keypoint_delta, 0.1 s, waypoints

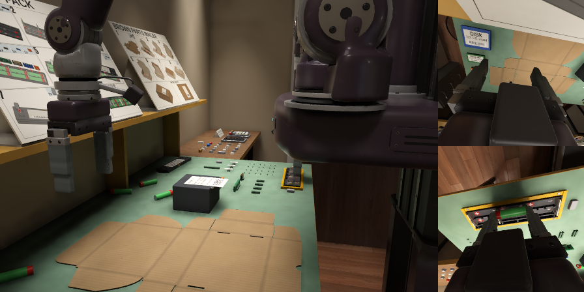R 292 340 1212, 0 100 0, -23 0 -97, 64. L -218 164 537, 0 100 0, 25 0 97, 94. Base. Camera 384, 0 21 98, 100 -1 0

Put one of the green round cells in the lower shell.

R500508499497500492502500511 L500500500501500500501500500 B500500500
